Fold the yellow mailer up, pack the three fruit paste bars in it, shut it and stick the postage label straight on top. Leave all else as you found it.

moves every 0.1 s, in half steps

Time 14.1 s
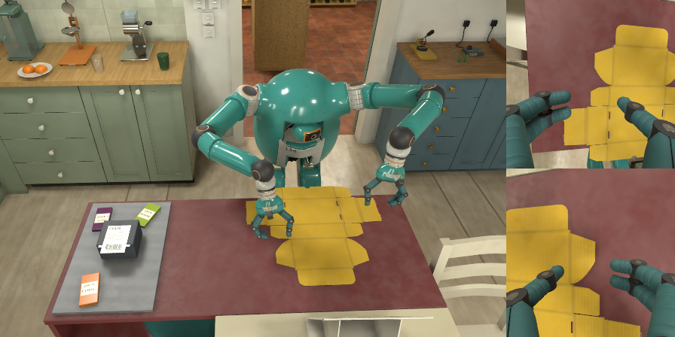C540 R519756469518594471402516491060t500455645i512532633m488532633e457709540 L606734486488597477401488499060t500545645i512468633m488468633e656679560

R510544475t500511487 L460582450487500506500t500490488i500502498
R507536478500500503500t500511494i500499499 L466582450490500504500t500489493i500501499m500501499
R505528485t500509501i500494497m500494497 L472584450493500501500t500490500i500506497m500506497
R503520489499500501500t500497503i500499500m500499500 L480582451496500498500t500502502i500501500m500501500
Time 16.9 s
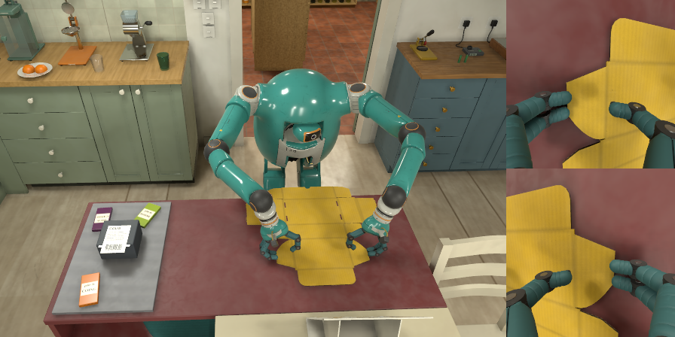C540 R528773464538591486408537490047t500469629i512531631m488535633e466722536 L591771466463591482407463502046t500531629i512470631m488465632e643708544

R511458503501494465500m500494499 L489458502498506537500e526508509
R518458502499494466500m500491498 L482460500497506532500m500509498
R530460503497494473500m500487497 L470462500497506524500m500512497
R544462504497496481500m500483496 L457464500496504517500m500516496
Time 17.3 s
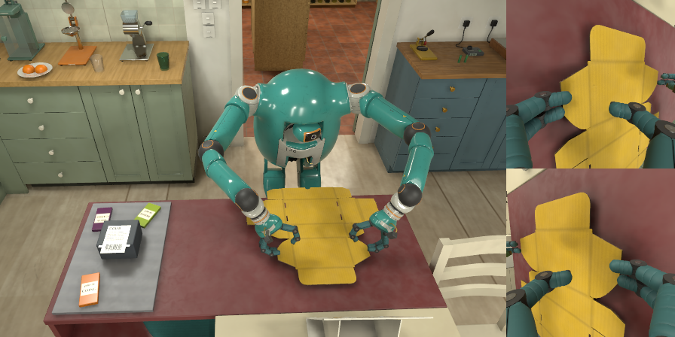C540 R531765465558581488418556486047t500469629i512530631m488536633e462724538 L588762466443580482418444507046t500531629i512470631m488465632e648709546

R544472504496498490500m500490497 L455476500495502510500m500509497
R540482502495500494500m500500499 L459484499494500505500m500499500
R540492502495500494500m500504500 L459492499494500505500
R541502504495498494500m500504501 L459500499494500505500
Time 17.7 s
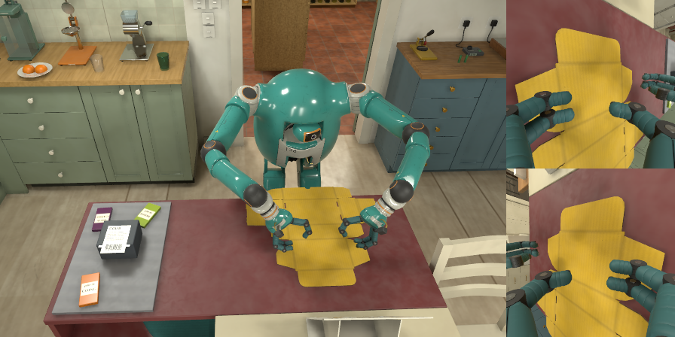C540 R540760465562577486422560483043t500469629i512530631m488528630e465724537 L578758466439577480421439510043t500531629i512470631m488472630e646709545

R540512502496498496500 L462512499496502504500m500498501
R537518502496500496500 L463518498496502504500
R531524502495500494500 L469524498495502507500
R524528503495498491500 L476528500494502508500
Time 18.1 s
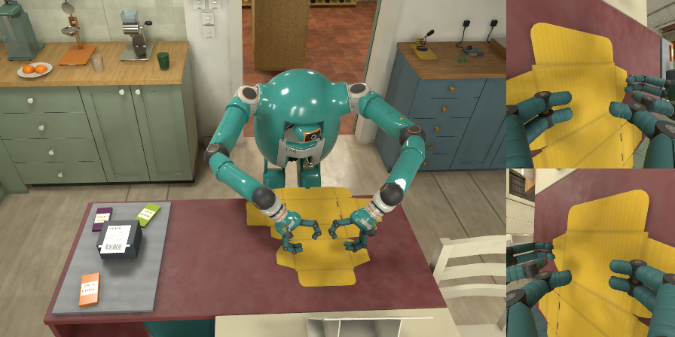C540 R548764466566574484425563480044t500469629i512530631m488530631e467727537 L570761466436573478423437513044t500531629i512470631m488470631e644712544

R517528501495496488500 L481530503494502511500
R513528502495496488500 L486528502494502511500
R510522502495498491500 L492522500494502508500
R504510502495500497500 L497510500494500502500
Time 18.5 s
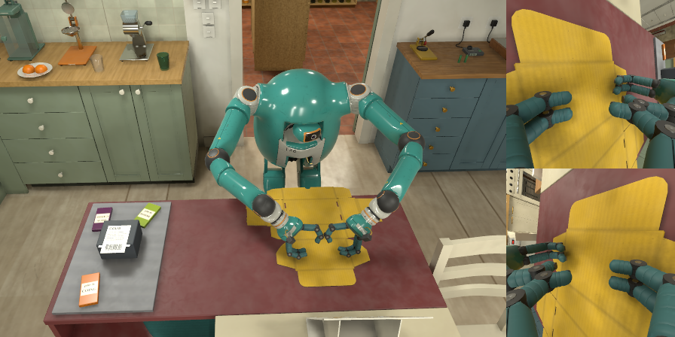C540 R551769466571568483430567476044t500469629i512530631m488530631e467733538 L567767466431568476428433517044t500531629i512470631m488470631e644718545

R480476502496502504500 L521476503496498496500
R453444502498504513500 L547444504499496487500
R432438502500506521500 L568438507503494479500
R423456507504508529500 L574456514507492472500
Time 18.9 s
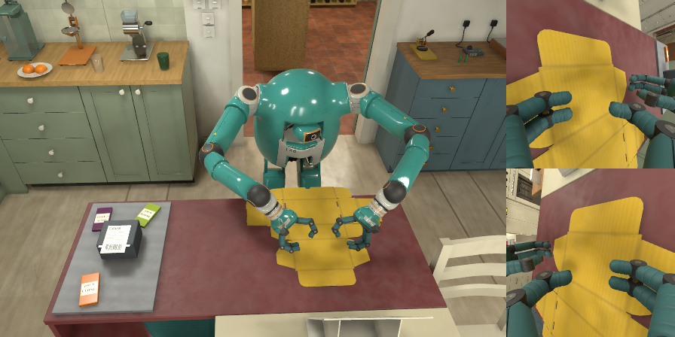C540 R542761467565573479424561477044t500469629i512530631m488530631e461726539 L576758467437573473422439516044t500531629i512470631m488470631e650710547

R425476515508508530500 L571476523510492469500
R436490525509508532500 L563490532513492470500e516444518
R450508537514506531500 L549508543517494471500
R462518547518506529500 L534516550520496471500
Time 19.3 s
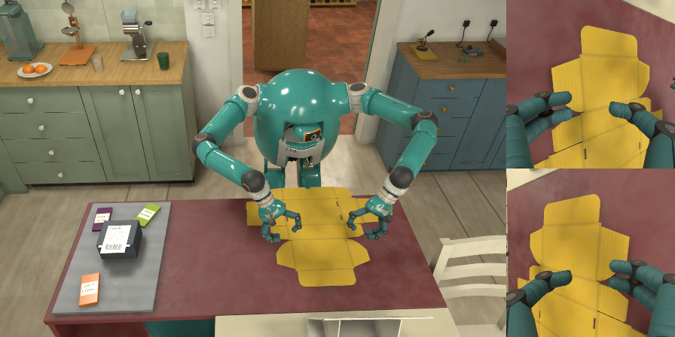C540 R529758470548586480412545484044t500469629i512530631m488530631e455717541 L589756472454585476411454507044t500531629i512470631m488470631e653699551

R470528553522504528500 L525526555523496472500
R474528555522504528500 L522528558524496473500
R477534558520504528500 L521536559523496474500
R480540555518502527500 L514540557520498477500
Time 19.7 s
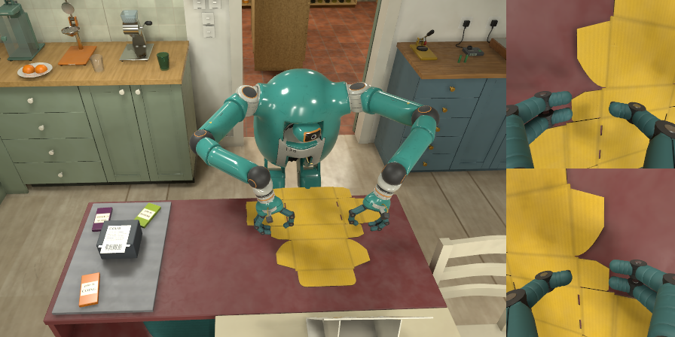C540 R521765484526596494403525494044t500469629i512530631m488530631e454715541 L595763486475596492403475497044t500531629i512470631m488470631e653695552

R489542548514500522500 L506542548515498481500
R498540537509500516500 L499538538511500485500
R500526521 L497524521
L498508507
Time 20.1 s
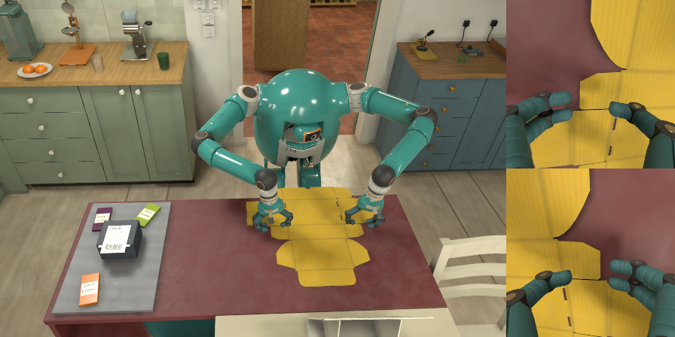C540 R519773492514599500401514495044t500469629i512530631m488530631e455716541 L596770494486599499401486496044t500531629i512470631m488470631e652695551

hold
hold
R507492459486500499500 L501494459485500498500
R510484418470502500500 L501488416470500497500
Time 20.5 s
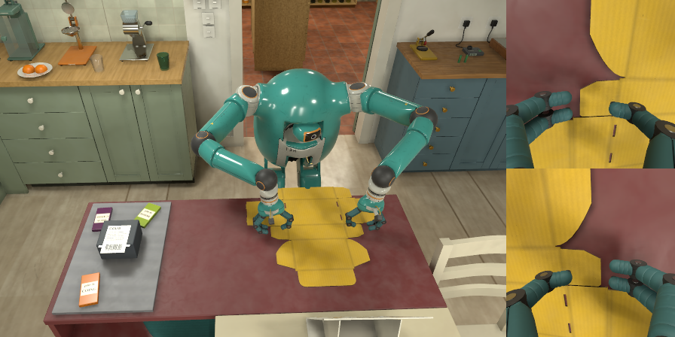C540 R520772489514599497401514495044t500469629i512530631m488530631e456716541 L596770491486599495401486496044t500531629i512470631m488470631e651695550

R513482400465502499500 L499488399466500498500e473500484
R511488402467500500500 L499492402467500500500
R511494416475500499500 L497494415472500498500
R510496433480500499500 L497498430480500499500
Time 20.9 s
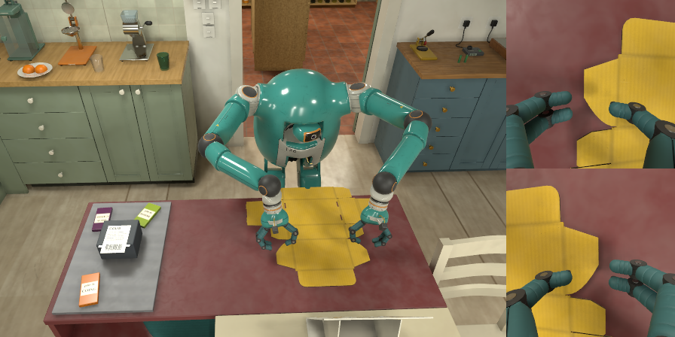C540 R523769467515595474401513492044t500469629i512530631m488530631e463716537 L596768469487595472401487499044t500531629i512470631m488470631e645697547

R505498461487500501500 L497500460489500499500
R502500485494500500500
hold
hold
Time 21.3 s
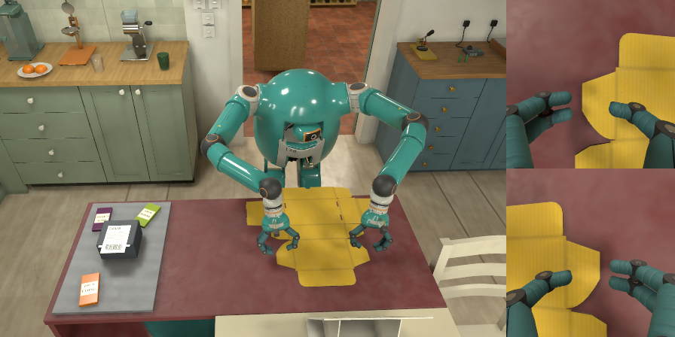C540 R523769463515594470401513492044t500469629i512530631m488530631e465716536 L596768465488594469401487500044t500531629i512470631m488470631e643698545

R503514500507502505500 L497514497507498496500
R504530496515502508500 L498530494516498494500
R507538493519502510500 L495538494520498493500
R506536495516502509500 L495532494517498493500
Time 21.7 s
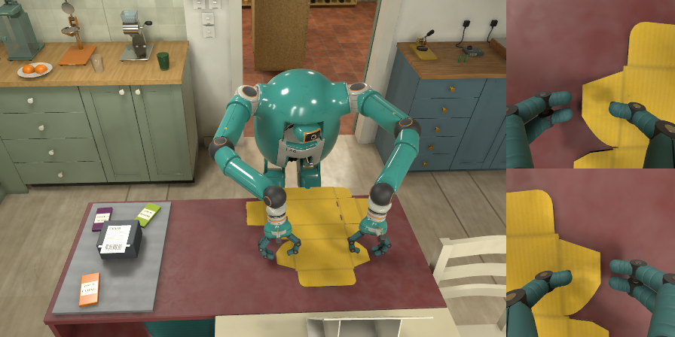C540 R524775463510597479401509494044t500469629i512530631m488530631e472718534 L595773465491597478400491497044t500531629i512470631m488470631e636702542

R507526499510500505500 L493524498512498495500
R506518500504500502500 L493518501
R511512501 L487508501
R518510502 L483506499
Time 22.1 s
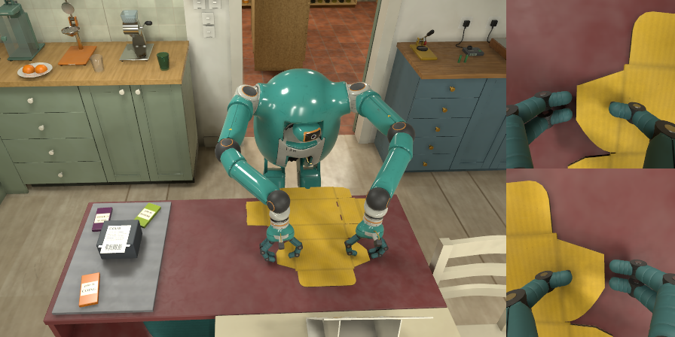C540 R525778462507598483400507495044t500469629i512530631m488530629e478718533 L593776465494598483400493496044t500531629i512470631m488470630e631705540

R518508502 L485506498
R514508501m500500502 L487504498
L490504498
Rm500499503
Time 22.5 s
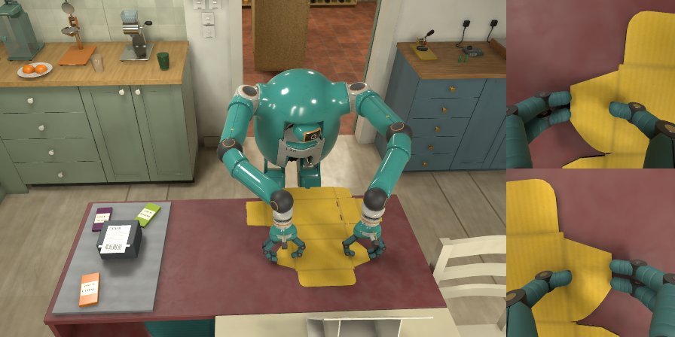C540 R527778463507598483400506495045t500469629i512531631m488532629e479718533 L592776465494598483400494496045t500531629i512469631m488468630e629705540

R506508500m500498503 L493504498499502501500
Ri500499499 Lm500502502
R506508500499500499500 Li500502499
Ri500498499m500497503 Lm500503502
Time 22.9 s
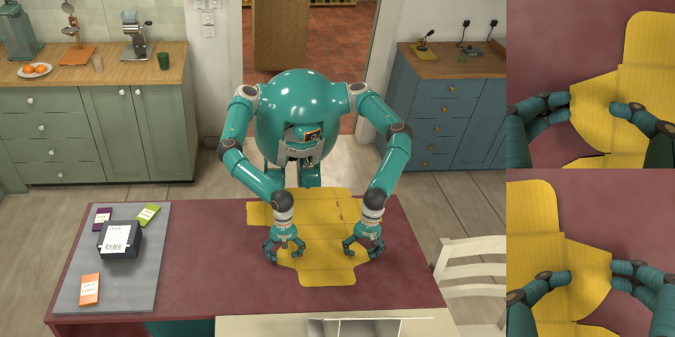C540 R528777463507598483400506495046t500469629i512531631m488532630e479718533 L591776465494598482400494497045t500531629i512469631m488468630e629705540

hold
hold
R506506500m500496502 Lm500504501
R504502499500500494500 L496504498500500503500i500502500
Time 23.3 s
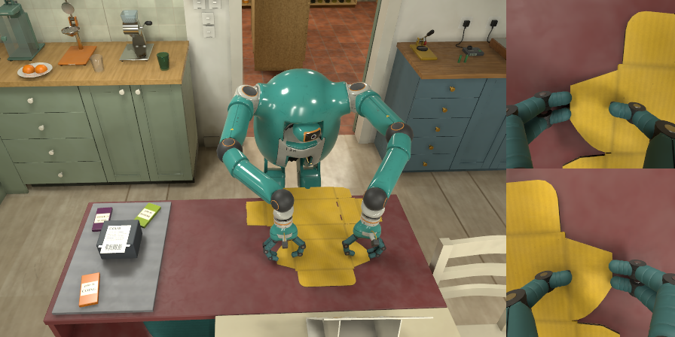C540 R528777463507598483400506495045t500469629i512529630m488532631e479718533 L591776465494598482400494497045t500531629i512470630m488469631e629705540

R504500499501498483500i500501500 L496500498499502517500
R503496500500494470500m500495501 L496496501498506531500m500504501
R501494501501492462500m500494500 L499492501498508537500
R500492500501494459500 L499490501498508540500
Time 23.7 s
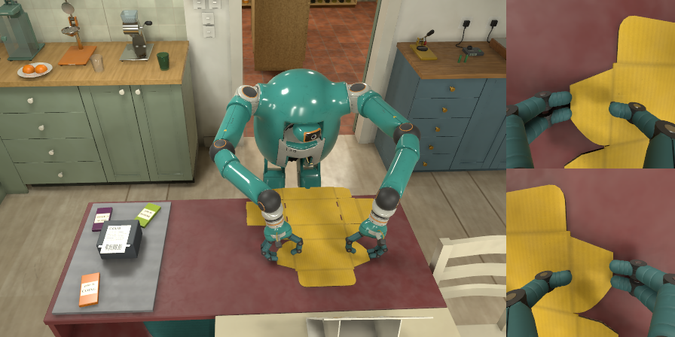C540 R528775463527595485404526491045t500469629i512530630m488532632e472720534 L591774465474595482404474500044t500531629i512470631m488469632e637707542

R500488500501494459500m500493499 L497488500498506540500m500504500
R503482500499494460500 L496482501498506540500
R506474500501494465500m500492498 L493474501498506537500
R508470503500494470500 L492470500497506530500m500505499
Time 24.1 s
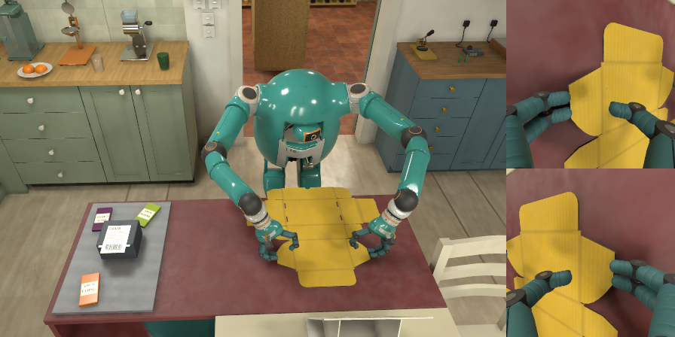C540 R527771463551585487414550488046t500469629i512530630m488534633e465725537 L591770465450585483414450505045t500531629i512468631m488469632e645712545

R510480502498496480500m500490497 L490480501498504518500i500504499
R510494502499498490500 Lm500505498
Rm500489496 Li500504499
Li500504500
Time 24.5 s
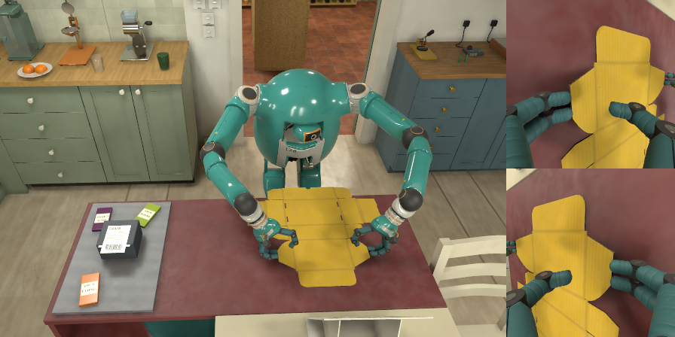C540 R528769463556582488417554487045t500469629i512530630m488531630e463726538 L591768465446582483416446506044t500531629i512469630m488471631e647713546

Rm500490497 Li500504500
Lm500503499
Rm500491499
Li500504501
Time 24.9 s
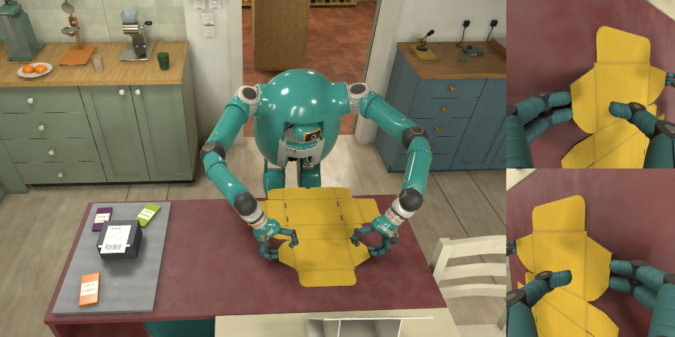C540 R528769463556582488417554487044t500469629i512530630m488530629e463726538 L591768465446582483416446506044t500531629i512469630m488471630e647713546

R510498502 L490498501500500503500
R517484501502500493500m500492500 L483486502500502508500
R524468503501498489500 L474470501501504513500
R535462503498498489500m500493500 L466464501498504513500i500505500
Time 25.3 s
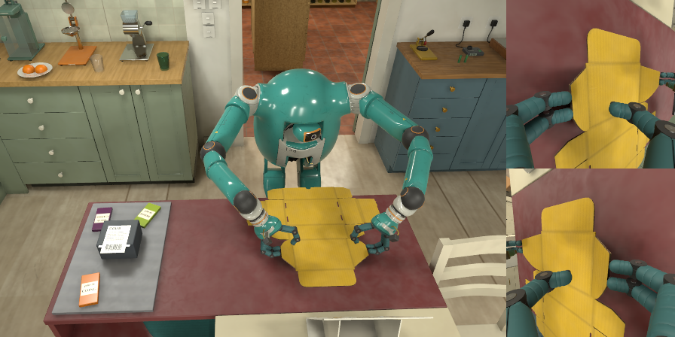C540 R529766463558580488419557487043t500469629i512530630m488527629e464725538 L590765465442580483418442506043t500531629i512470630m488471630e647713546

R541468504496498490500 L457468500497502508500m500502499
R544476504495498491500m500498501 L455476500495502507500i500503501m500501500
R541480504495500494500m500504501 L458480498494502505500i500499500m500499500
R542488502495500497500m500507501 L459490499494500502500i500497500m500498501e490490495
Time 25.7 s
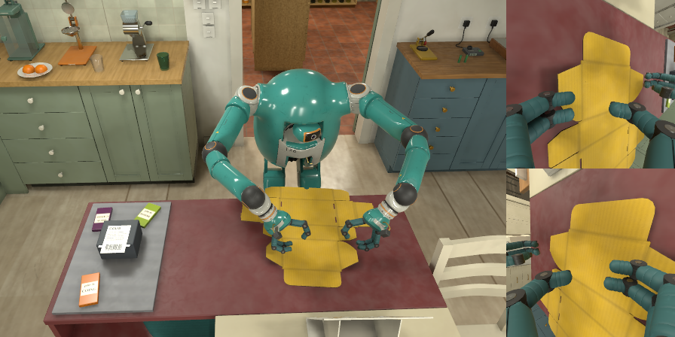C540 R538760464563577487422561484041t500469629i512530630m488523630e465724537 L581759465438576481421439509041t500531629i512473631m488473630e646711545

R542500502496500498500 L457498500494500502500e488492495
R540510502495500497500 L460508498494500502500i500498500m500498501
R537518502495500497500 L463518498494500502500
R531528502495498494500 L469528501494502505500i500499500
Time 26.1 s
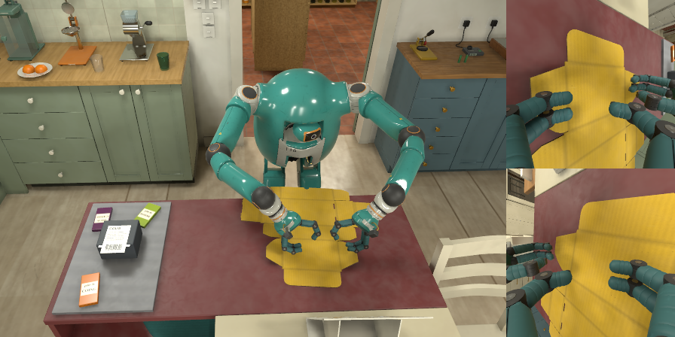C540 R546762464564575484423562481044t500469629i512530630m488529630e469726536 L572760465437575478422438512043t500531629i512471631m488471631e643711544

R525526501495498491500 L476526500494502508500
R518526502495498488500 L482528500494502511500
R513528502495498488500 L484526501495504512500
R510524502495498491500 L489524502495502510500
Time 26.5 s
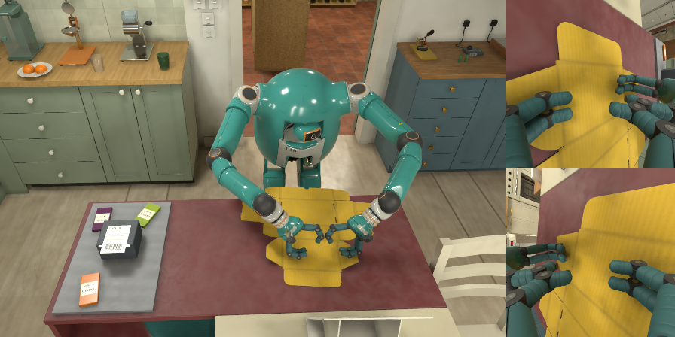C540 R551768465570569482429567477044t500469629i512530630m488529630e469732537 L567766465431568477428433517044t500531629i512470631m488470631e643718544

R504514502496498496500 L496516501494500502500
R483478502496500504500 L518482505496498496500
R457446503497504511500 L544448507499498490500
R435438505499506520500 L566436508501494480500
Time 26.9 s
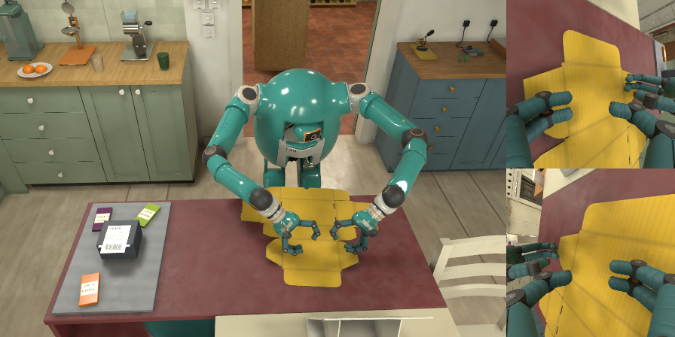C540 R545761465567571479426563476044t500469629i512530630m488529630e465730538 L573760465434571474425436517043t500531629i512470631m488470631e647715546

R424454508505508527500 L576454516507492472500
R425474515508508530500 L574474523510492469500
R433490524509508532500 L563490529512492468500
R447506537514506531500 L549506540516494470500
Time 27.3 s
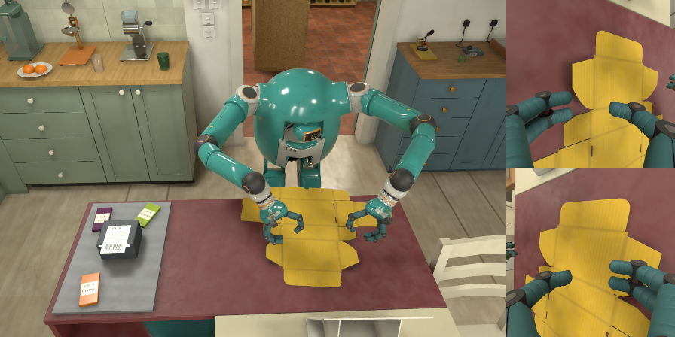C540 R530757469548585480413546484044t500469629i512530630m488529630e457719540 L589756471454585476411454508043t500531629i512470631m488470631e652703550

R460516546518504529500 L535514549521494473500
R469526552521504530500 L528526555524496473500
R474528555521504530500 L524528557524496473500e494472502
R477534558520504528500 L519534561521496473500
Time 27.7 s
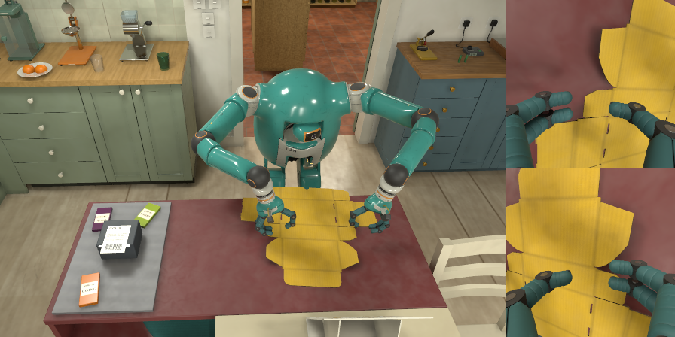C540 R523762479531595490405530492044t500469629i512530630m488529630e456715541 L594761482470595488405470500043t500531629i512470631m488470631e653697551

R480542558518504527500 L513538560520498474500
R489542550514502522500 L507542550517498480500
R498540537510500515500 L499540538511500485500
R500528521505500509500 L499526523
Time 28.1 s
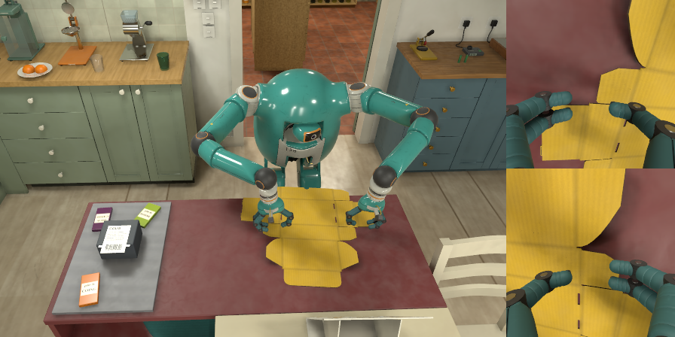C540 R520771490515599500401515496044t500469629i512530630m488529630e455716541 L597770493485599499401485496043t500531629i512470631m488470631e652696550

L500510508
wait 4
L499500499
hold
hold
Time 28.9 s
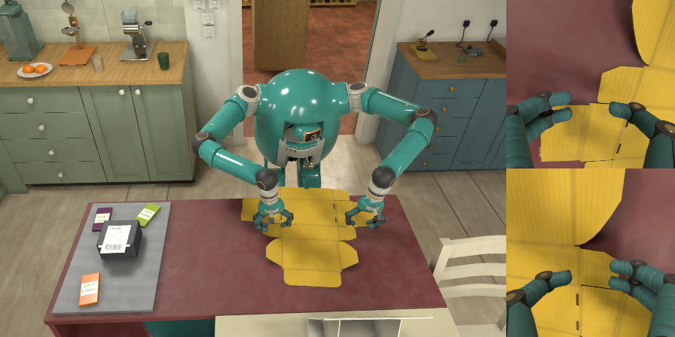C540 R520772491514599500401514496044t500469629i512530630m488529630e456717541 L596771494486599499401486496043t500531629i512470631m488470631e652696550

hold
R490496480497504500500 L489496475493502498500
R478494460494508500500 L479494449486506499500
R473492452494510500500 L474494438483508499500
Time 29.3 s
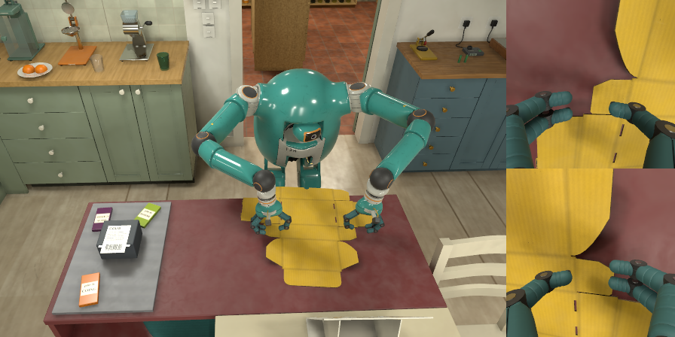C540 R518771487514599498401514499044t500469629i512530630m488529630e456716540 L594770488486599494401486499043t500531629i512470631m488470631e648697548

R476494452493510501500 L475496439483508499500
R480496451492508500500 L477492441482508500500
R486500448493506498500 L478494439482508500500
R496506447495504497500 L480502438486506502500
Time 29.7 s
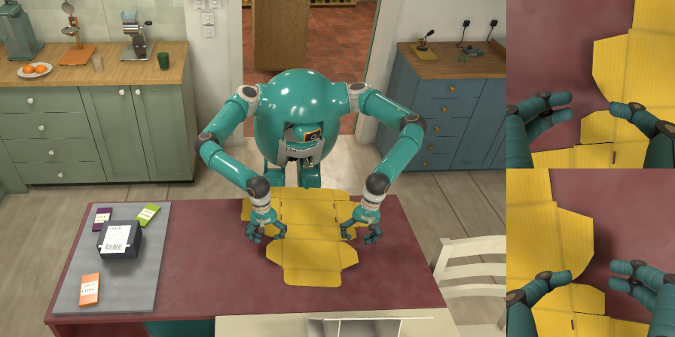C540 R513770476514599493401514504044t500469629i512530630m488529630e459716539 L589769475485597483401486506043t500531629i512470631m488470631e641699544

R503512449495502497500 L481510437490504504500
R505518455495500494500 L485516441493502507500
R509522462498498491500 L485520447495502507500
R511522479500500492500 L485522468500502508500
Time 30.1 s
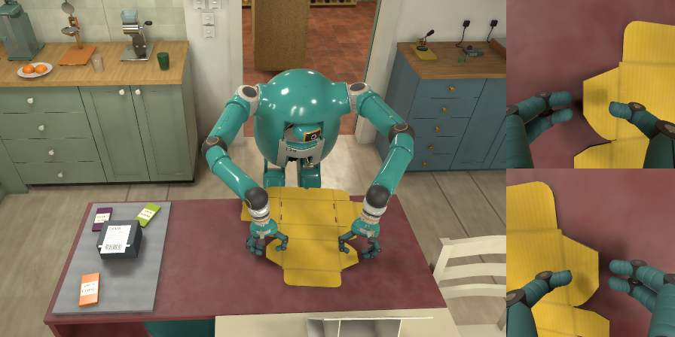C540 R515775466519598491402520504044t500469629i512530630m488529630e466718536 L585772461480596479402482510043t500531629i512470631m488470631e631706540

R512518492503500492500 L485522489505502512500
R513506499501498486500 L486510499503502516500
R514498501498498480500 L484500503502504520500
R511492501497498473500 L486492502501506526500
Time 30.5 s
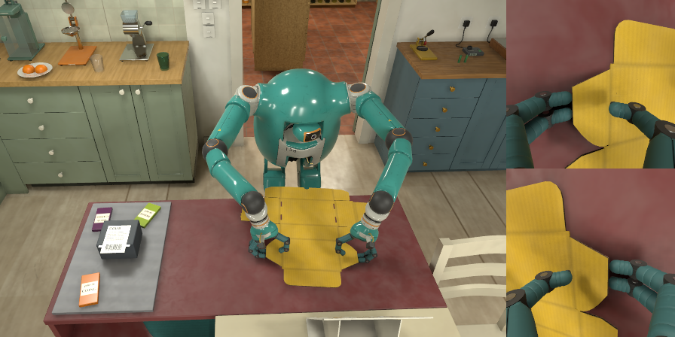C540 R518776466528595491404529503044t500469629i512530630m488529630e466721537 L581774461470594482405472511043t500531629i512470631m488470631e630710540

R511488501499498469500 L489488502501506531500
R509480498499498469500 L491480502501506531500
R509472498499498472500 L493472501501506528500
R511468501497498476500i500499500 L487468501500506524500
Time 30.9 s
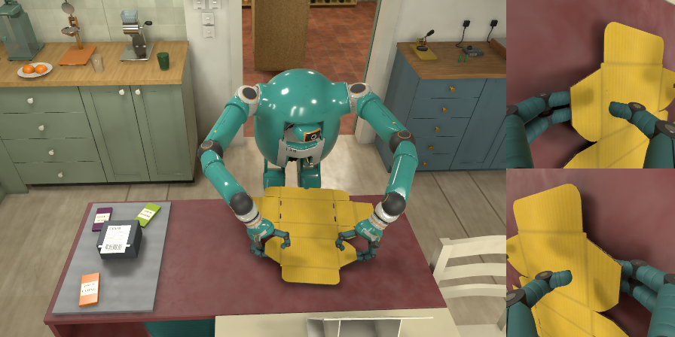C540 R521771465551586491414551501044t500469629i512531630m488529630e461724539 L579769461448584485415450515044t500531629i512470631m488470631e634714541

R516468499498498480500 L483468502500504518500
R523470499497500484500 L476472503499502514500
R527476500496500490500 L474476501497502511500
R517486501 L483486502498502507500
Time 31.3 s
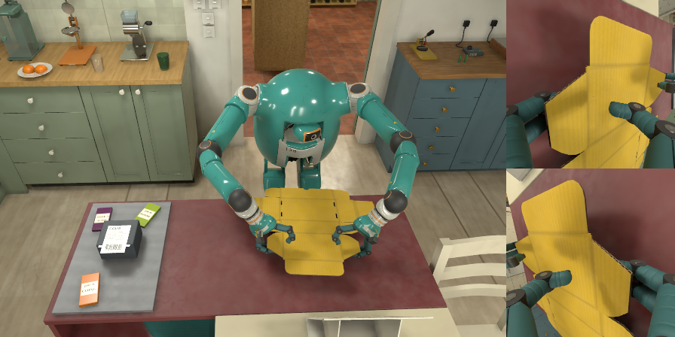C540 R526765465559580490420559500044t500469629i512530630m488530630e460725539 L573763462439578485421442518044t500531629i512470631m488470631e635715541

R506494500499500499500
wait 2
R500500500
hold
R497506500501500501500 L507508502500498497500
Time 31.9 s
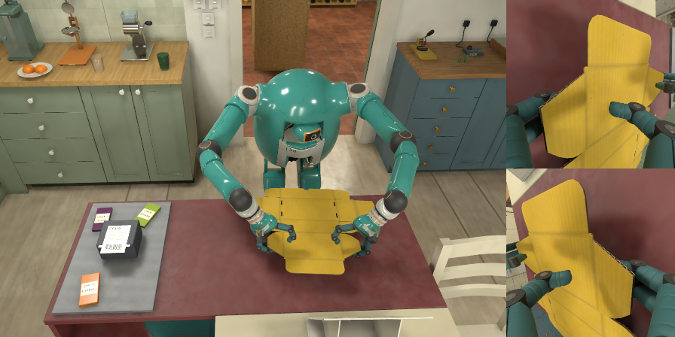C540 R526764465559580489420560499044t500469629i512530630m488530630e460725539 L573763462439578485421441518044t500531629i512470631m488470631e635715541

R487520501504498507500 L521522503503496492500
R482530500505498514500 L528532502502496485500
R482532500503500521500 L526532499501496480500
R484528501501502526500 L520528498499494477500
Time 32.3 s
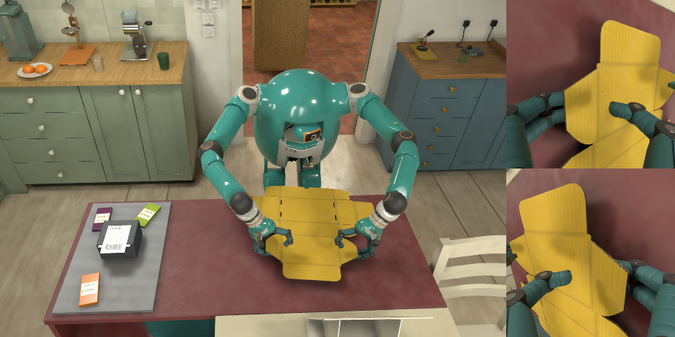C540 R522770465551585492414552500044t500469629i512530630m488530630e462724538 L578769462447584485415449515044t500531629i512470631m488470631e636715541

R484526501501502526500 L517526498499494474500
R482520500501502526500 L519520497500494473500
R479512500501502526500 L520510498499496474500e485474495
R482496500501502523500 L517496498499496477500
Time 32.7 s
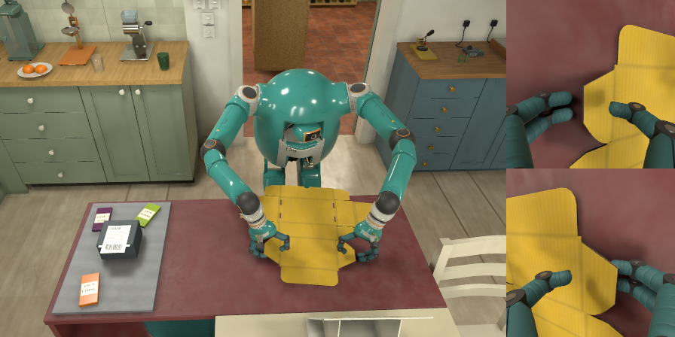C540 R518774465534594492406535502044t500469629i512530630m488530630e464722537 L583773462464592482407466511044t500531629i512470631m488470631e633711541

R489484502500502518500 L513484499500496482500
R494484502501502513500 L506486500501498489500
R497492500
hold
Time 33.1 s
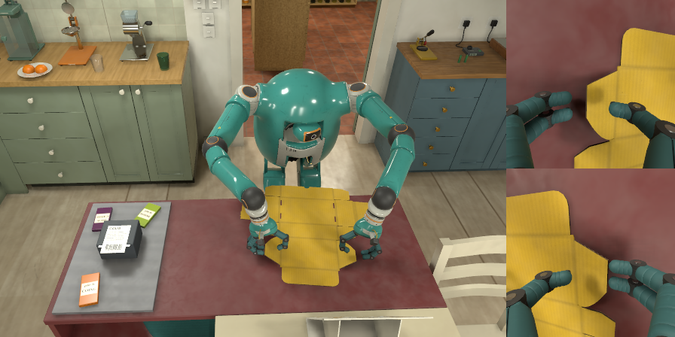C540 R516772466525596492403526503044t500469629i512530630m488530630e466718536 L585771461473594481404474510044t500531629i512470631m488470631e631707540

hold
hold
R501496507499500493500 L484500501501504507500
R503494513499502484500 L469500501501508516500
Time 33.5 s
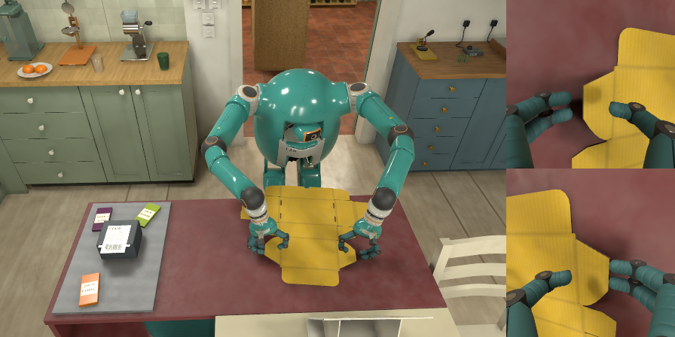C540 R516771467528596492404529503044t500469629i512530630m488530630e465719537 L583771462469594482405471512044t500531629i512470631m488470631e631708540

R504496507499504484500 L472502501501508516500
R510500502498502489500 L483500499499504511500
R511500501499500493500 L490500501501502507500
R513500499500498492500 L489496502501502507500
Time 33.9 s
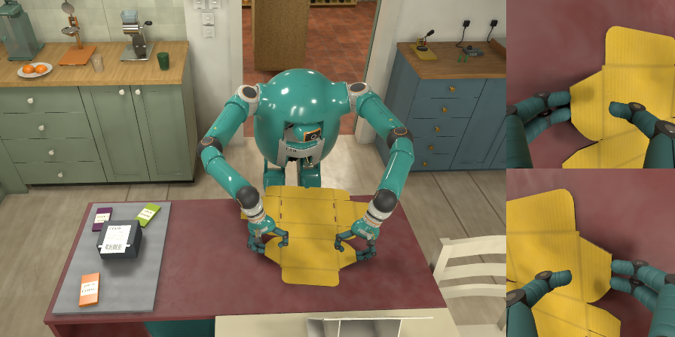C540 R517771467535593490407536505046t500469629i512532630m488531630e461720538 L579770462462591483408464514045t500531629i512468631m488468631e631710540

R513494499499498487500 L484488503501504510500
R516486499498498483500 L481480503501504516500i500503500m500503499
R518480500498498480500i500496500m500497500 L479474503502504520500
R524476500500496479500i500495500 L476474503502504520500i500504500m500505499
